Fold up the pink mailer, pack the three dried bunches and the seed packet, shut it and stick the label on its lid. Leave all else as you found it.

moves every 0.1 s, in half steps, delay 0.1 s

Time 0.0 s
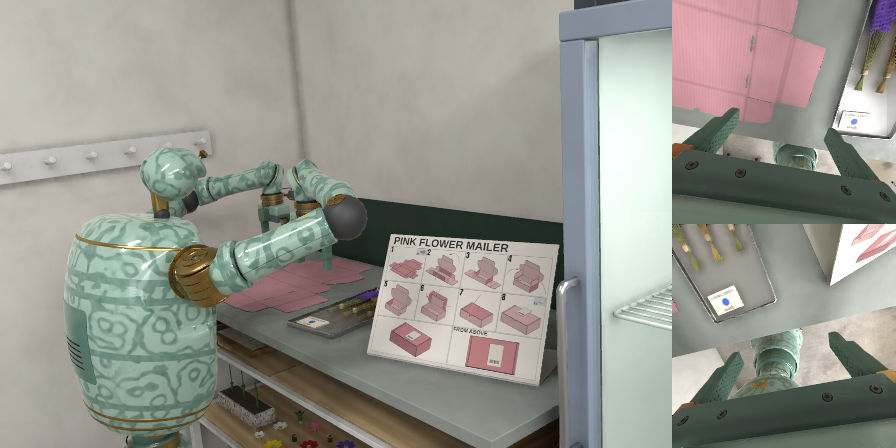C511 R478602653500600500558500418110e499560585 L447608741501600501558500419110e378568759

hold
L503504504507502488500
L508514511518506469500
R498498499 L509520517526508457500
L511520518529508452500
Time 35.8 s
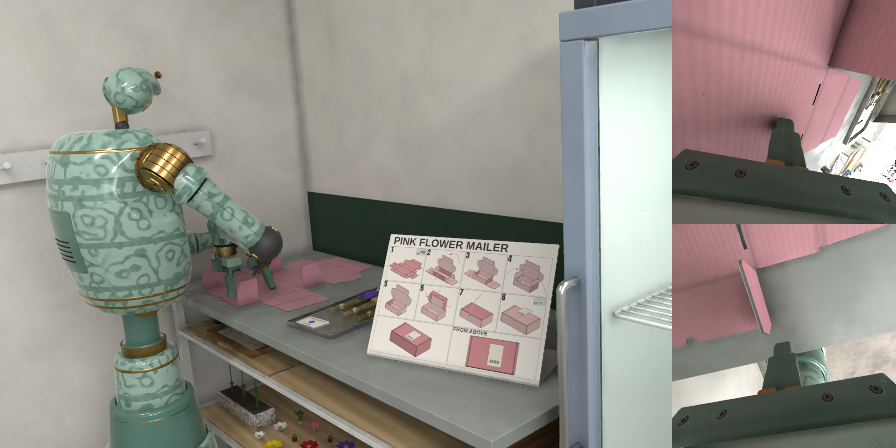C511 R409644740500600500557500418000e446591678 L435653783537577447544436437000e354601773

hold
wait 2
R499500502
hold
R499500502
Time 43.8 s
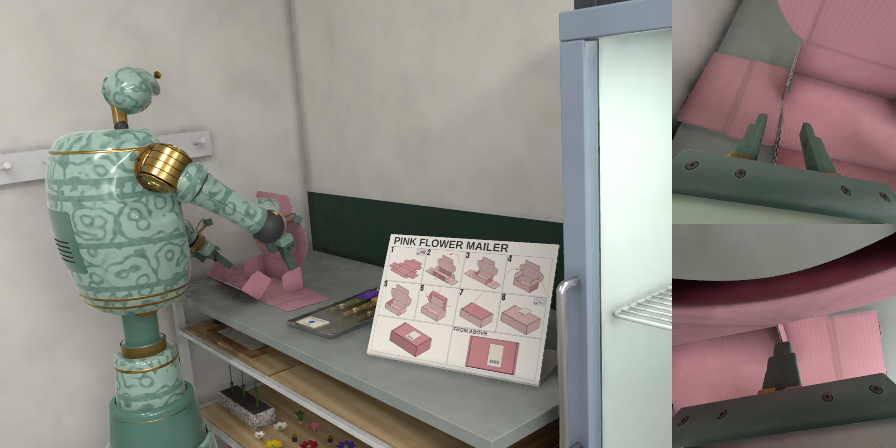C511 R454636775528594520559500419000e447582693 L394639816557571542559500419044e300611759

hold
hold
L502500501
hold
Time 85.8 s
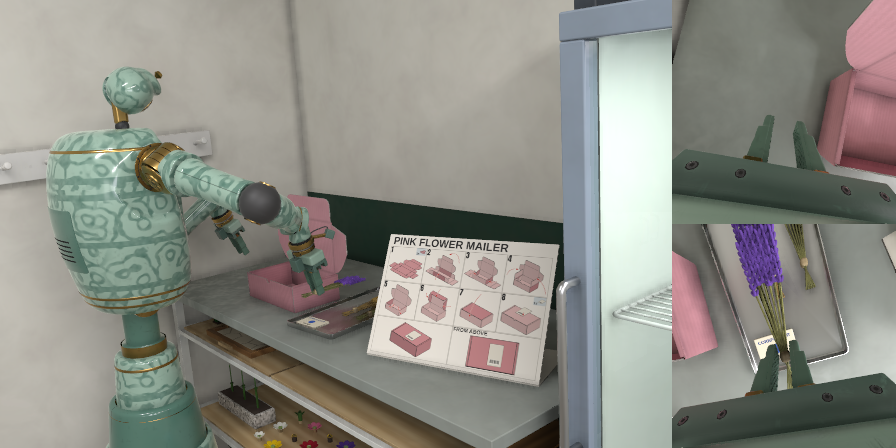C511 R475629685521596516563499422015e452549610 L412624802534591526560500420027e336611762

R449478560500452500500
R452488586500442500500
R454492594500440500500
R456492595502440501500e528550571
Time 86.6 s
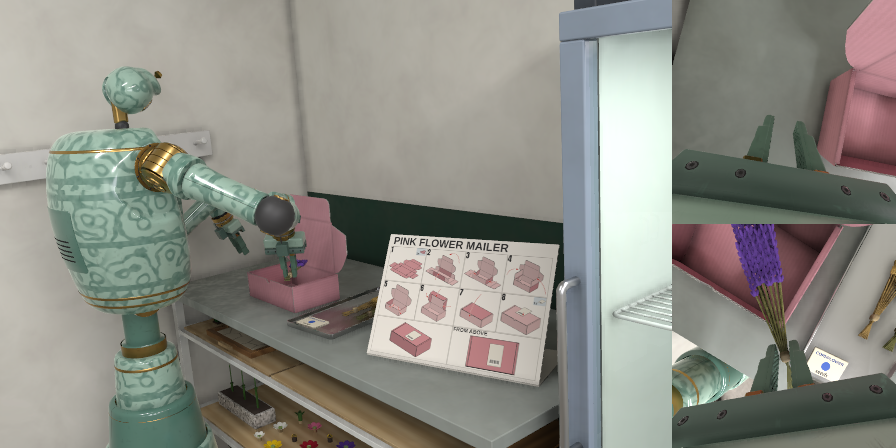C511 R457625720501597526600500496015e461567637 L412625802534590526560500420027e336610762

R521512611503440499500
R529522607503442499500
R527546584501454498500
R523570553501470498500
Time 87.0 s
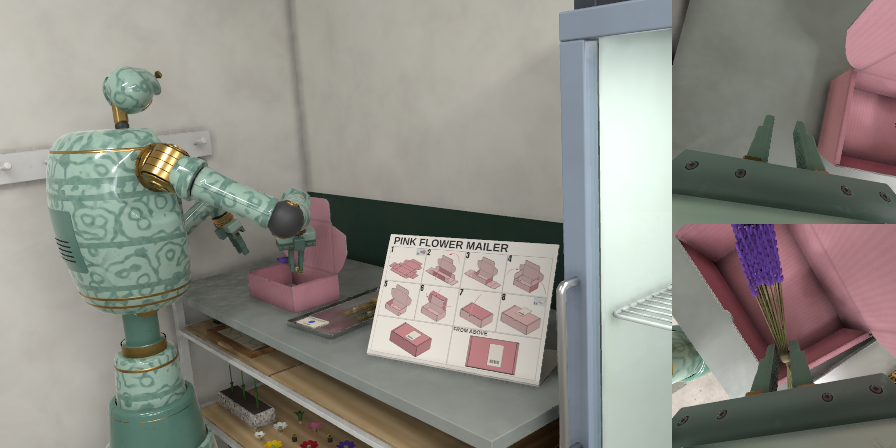C511 R462629744489597523592501539015e462573661 L412625802534591526560500420027e336610762

R515588521503486499500
R509592501
R506578494501500498500
R502558497
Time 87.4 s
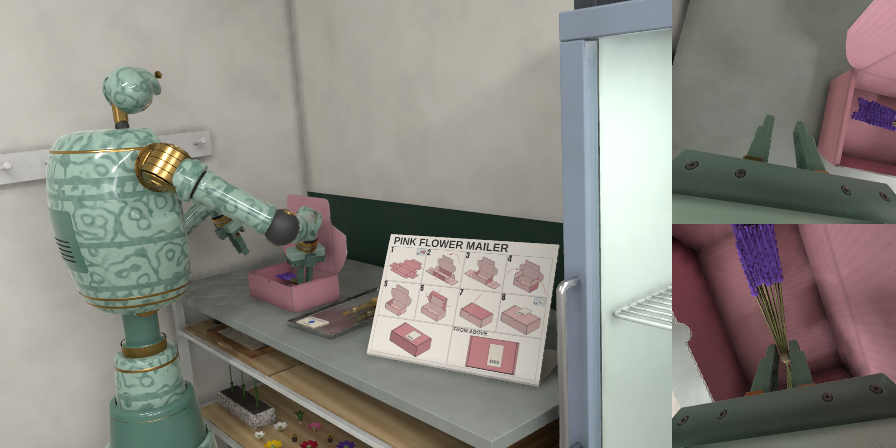C511 R465648748486596523587501549015e457581667 L412625802534591526560500420027e336610762

R500532496
R499510497
hold
hold
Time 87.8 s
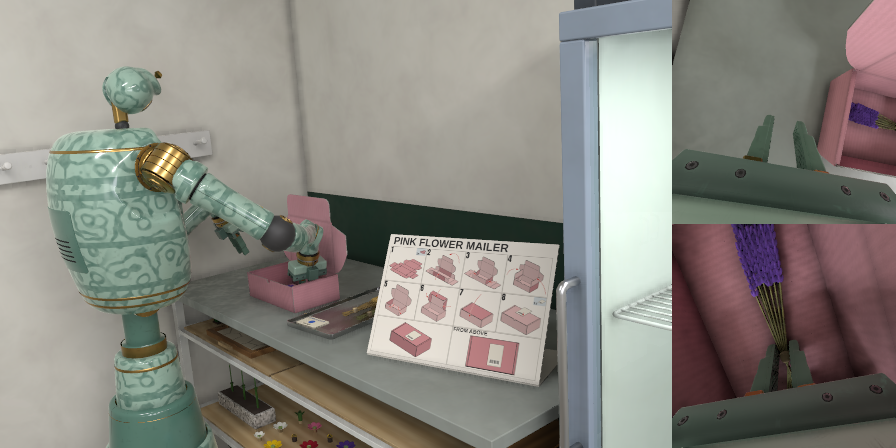C511 R465653748487597523587500549015e455582668 L412625802534591526560500420027e336610762

hold
hold
R499498497
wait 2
R500498500
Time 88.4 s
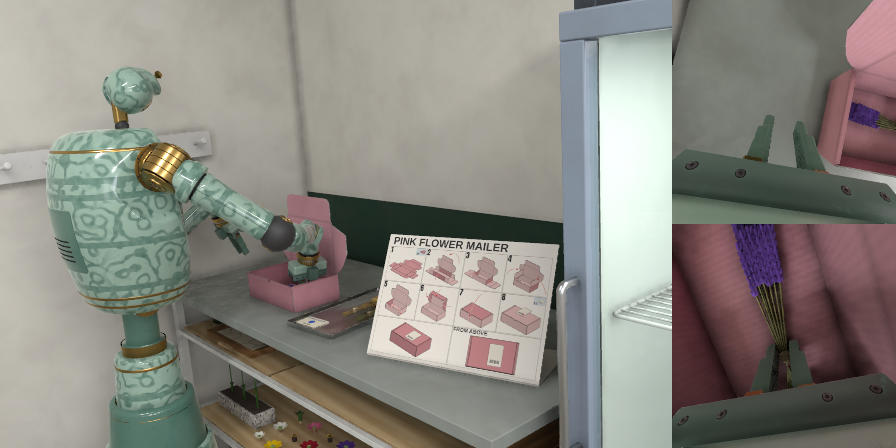C511 R465653748487597523587500549015e456582667 L412625802534591526560500420027e336610762

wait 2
R500496500501500498511
R500486500
R498452499
R498418496
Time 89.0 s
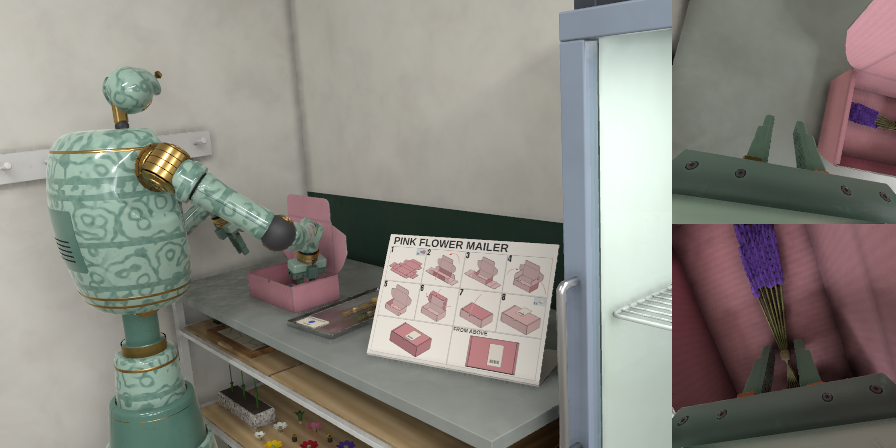C511 R465648748488596523587500549026e457581666 L412625802534591526560500420027e336610762

R496398488497504501500
R495400478499510502503
R510430454499528502500
R530464431499546502503
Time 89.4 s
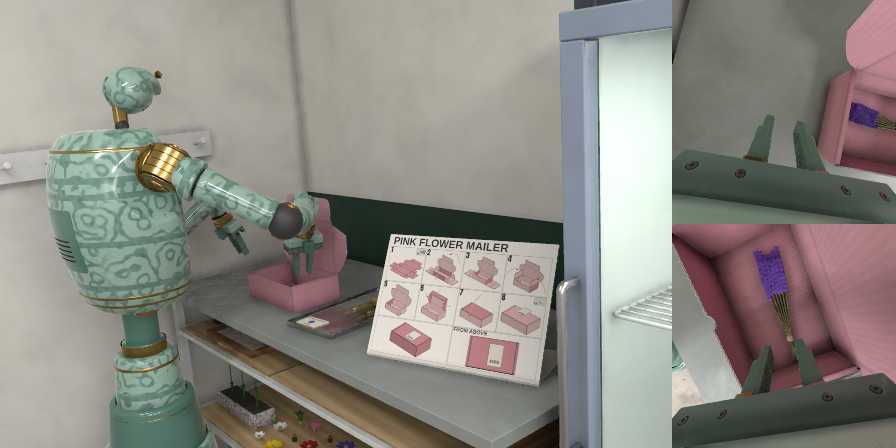C511 R466629743490597524592500539029e463572658 L412625802534591526560500420027e336610762

R539484421500556500500
R538492422500558500503
R537496424499558502500
R535498427499556502503
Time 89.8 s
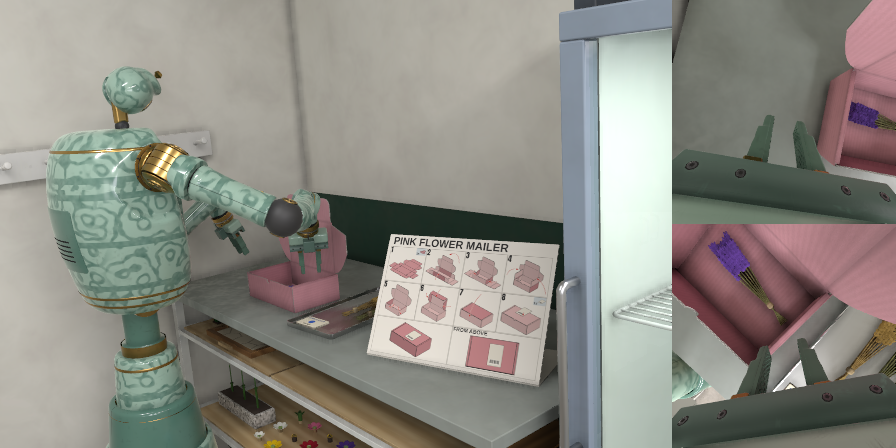C511 R474626725501597526600500496035e462567640 L412625802534591526560500420027e336610762

R535500427499556502500
R535504427500558500503
R533508426500558500500
R531510430499556502503
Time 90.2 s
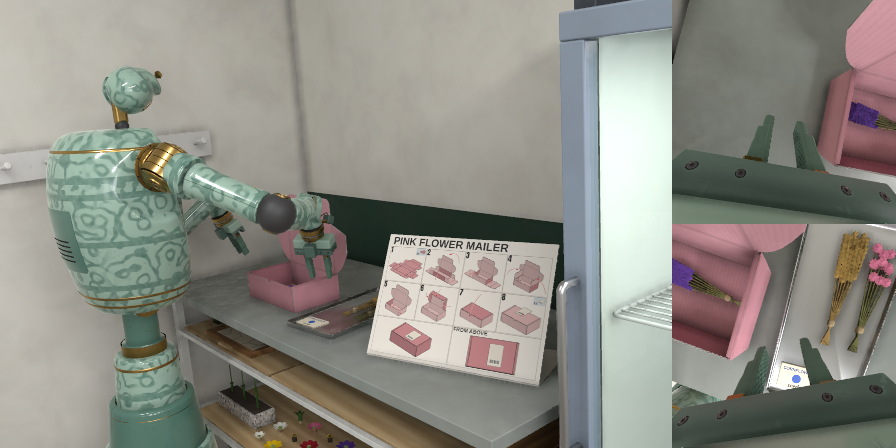C511 R482627709512596523589500454041e459562627 L412625802534591526560500420027e336610762

R530514431499556502500
R528516437498552499500
R516510460498534499500
R504504486
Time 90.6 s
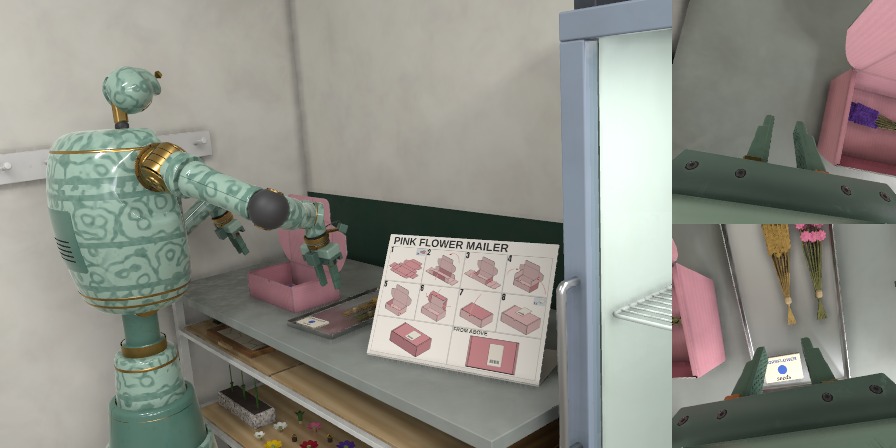C511 R487630697519597517567500426044e457558621 L412625802534591526560500420027e336610762

hold
hold
R533520523500498500496
R565542544500496500500
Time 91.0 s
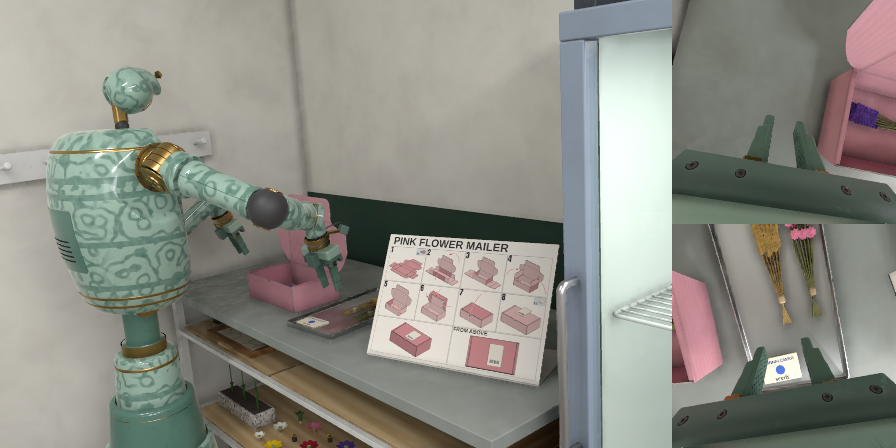C511 R490632698519597517567500426040e457560623 L412624802534590526560500420027e336610762

R568562546500498500496
R557572541501498498500
R535572527
R518564516
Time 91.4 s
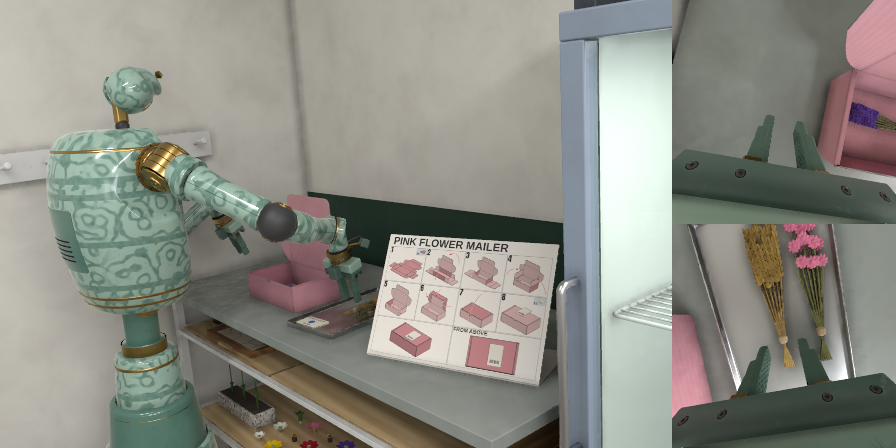C511 R502647706518597518568500427036e459571637 L412625802534591526560500420027e336610762

R509542508
R505522503
R502506501500500500497
hold
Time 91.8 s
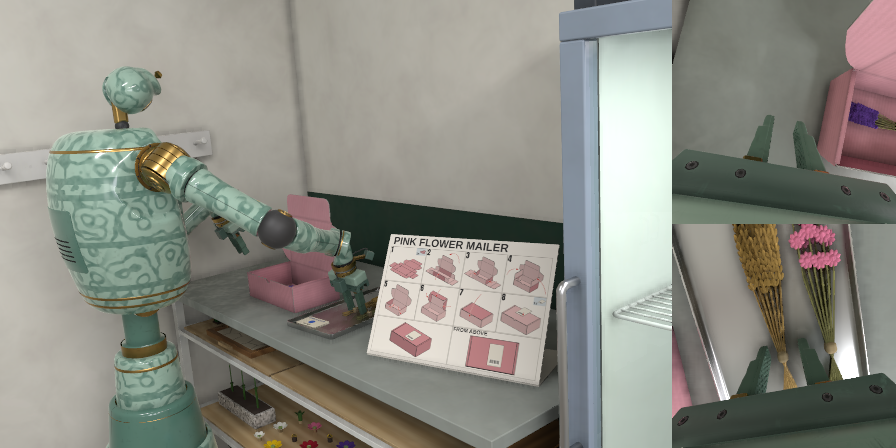C511 R504653707519597518568500427035e458574640 L412625802534591526560500420027e336610762

hold
R499502502500500500496
hold
R497502501500500500496
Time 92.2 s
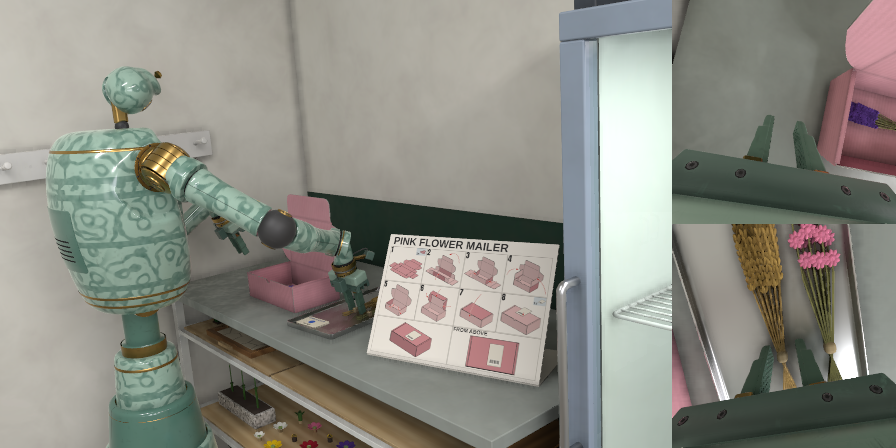C511 R504653707519597517568500427030e458574641 L412625802534591526560500420027e336610762

hold
R499502502502500501496
hold
R499502502500500500496
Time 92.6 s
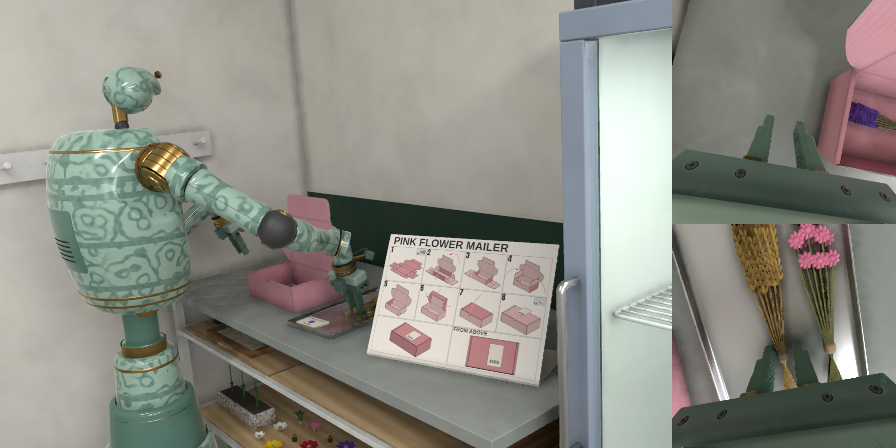C511 R504653707519597517568500427022e458574640 L412625802534590526560500420027e336610762

hold
R497502501500500500496
hold
R499502502502500501496
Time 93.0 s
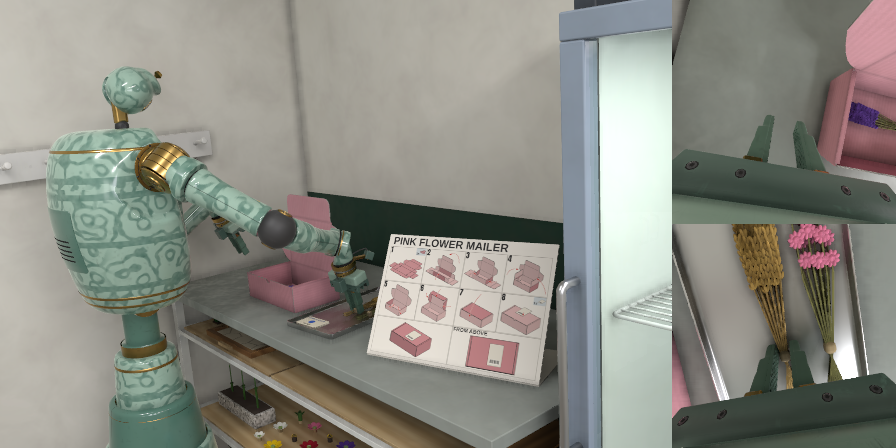C511 R504653707519597517568499427016e458574640 L412625802534591526560500420027e336610762

hold
R499502502502500501496
hold
hold
R492472495
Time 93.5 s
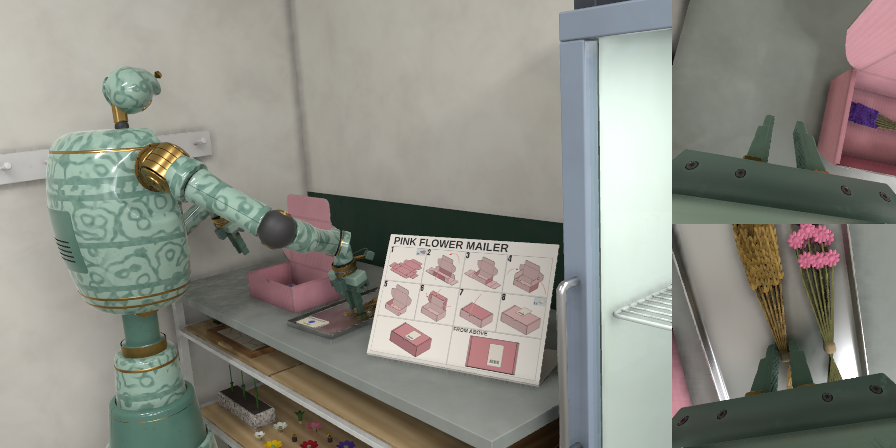C511 R504653707519597518568500426015e458574640 L412625802534591526560500420027e336610762

R480440487500498500500
R457420467500496500500
R430418450500494500500
R413426439500490500500
